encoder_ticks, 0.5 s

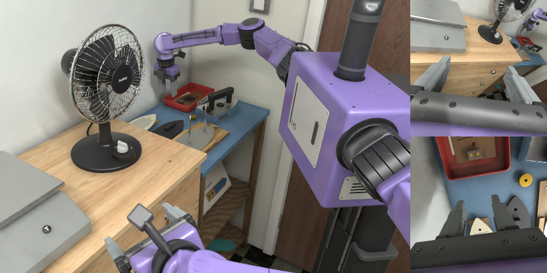R joints 120 82 41 66 -59 -92 -41, 414 -687 102, -9 -12 -99, -79 62 0, 45. L joints 136 88 46 103 -6 -67 138, 511 301 321, 35 -87 -36, -87 -44 22, 94. Torso joints 814. Base. Camera 495 757 775, -14 -84 -52, -99 13 5
3416,2976,2517,2800,1379,998,1578,45,3594,3049,2568,3218,1978,1289,3619,94,814,0,0,2048

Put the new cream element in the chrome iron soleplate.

3352,2785,2537,2807,1496,1026,1697,49,3594,3049,2568,3219,1978,1288,3620,94,814,0,0,2048
